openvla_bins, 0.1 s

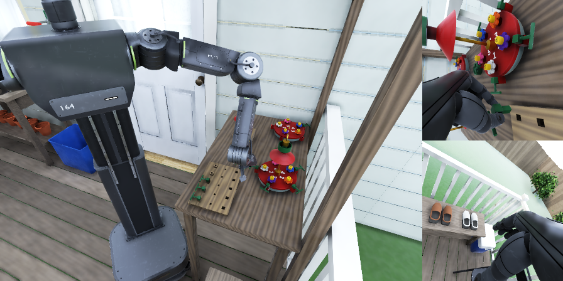R -569 118 290, 0 78 63, 58 51 -63, 81, tips 13 -10 103, 18 89 104, 3 90 105, -11 90 102, -24 88 86. L 137 115 945, -30 40 87, -91 16 -38, 3, tips 13 -29 104, 14 -51 106, 5 -38 53, -8 -35 47, -18 -35 43. Base. Camera 774, 0 -78 -62

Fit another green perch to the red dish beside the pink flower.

129 127 128 128 128 128 255 128 128 128 128 128 128 128 128 128 128 128 128 128 128 128 128 128 129 128 128 128 0 128 128 128 128 128 128 128 128 128 128 128 128 128 128 128 120 140 131
